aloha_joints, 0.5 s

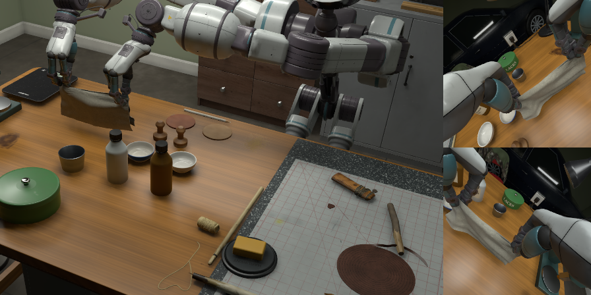R joints 22 104 18 89 109 -57 -8, 708 -643 1064, 2 0 -100, 99 17 2, 0, tips 20 54 153, 31 63 155, 5 64 155. L joints 139 -18 -86 65 66 -85 74, 712 -446 1060, 1 0 -100, -98 19 -1, 0, tips 17 -47 154, 25 -65 155, 6 -65 155. Torso joints 315. Camera 1947 361 1840, -78 -31 -54, -40 91 6
[2.422, -0.316, -1.498, 1.142, 1.155, -1.476, 1.288, 0.00, 0.017, -0.047, 0.154, 0.025, -0.065, 0.155, 0.006, -0.065, 0.155, 0.382, 1.814, 0.312, 1.548, 1.895, -1.001, -0.142, 0.00, 0.020, 0.054, 0.153, 0.031, 0.063, 0.155, 0.005, 0.064, 0.155, 0.315]

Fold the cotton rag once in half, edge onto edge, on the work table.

[2.394, -0.290, -1.565, 1.297, 1.026, -1.457, 1.442, 0.00, 0.024, -0.075, 0.144, 0.028, -0.045, 0.148, 0.007, -0.057, 0.151, 0.562, 1.454, 0.388, 1.691, 1.566, -1.127, -0.094, 0.00, 0.024, 0.077, 0.143, 0.029, 0.049, 0.148, 0.007, 0.055, 0.151, 0.315]
